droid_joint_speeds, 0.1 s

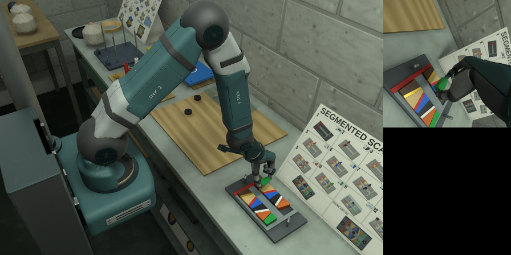R joints 12 40 129 -24 -29, 507 -97 94, -3 -29 -96, 98 19 -9, 24, tips 16 19 124, 16 72 126, 6 45 64. Torso joints 789. Base. Camera -55 -600 939, 38 65 -65, 86 -52 -2

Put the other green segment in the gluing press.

[0.42, 0.27, -0.54, 0.35, 0.04, 0.91, 0.000, 0.000, 0.000, 0.000, 0.000, 0.000, 0.000, 0.000, 0.000, -0.001, 0.000, 0.000, 0.00]
